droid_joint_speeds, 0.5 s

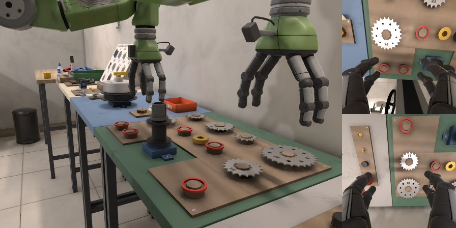R joints 4 -14 57 64 52 -138 -42, 481 -230 144, -1 0 -100, 0 100 0, 116, tips 18 -67 148, 18 64 148, -18 64 148, -18 -64 148. L joints -10 -35 60 79 133 130 -125, 391 142 113, 0 -1 -100, 4 -100 1, 93, tips 18 56 147, 18 -52 147, -18 -52 147, -18 52 147. Torso joints 842. Base. Camera 104 -527 245, 47 85 -25, 88 -48 1

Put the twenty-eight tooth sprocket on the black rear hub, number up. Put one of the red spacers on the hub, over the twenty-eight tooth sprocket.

[-0.16, 0.93, -0.74, -0.62, -0.44, 0.70, -0.27, 0.05, 0.000, -0.008, -0.004, 0.000, 0.016, -0.005, 0.000, 0.016, -0.005, 0.000, -0.016, -0.005, 0.31, -0.26, -0.24, 0.25, 0.25, -0.41, -0.01, 0.54, 0.000, -0.028, 0.000, 0.000, 0.036, 0.000, 0.000, 0.036, 0.000, 0.000, -0.036, 0.000, 0.000, 0.000, 0.000, 0.000]
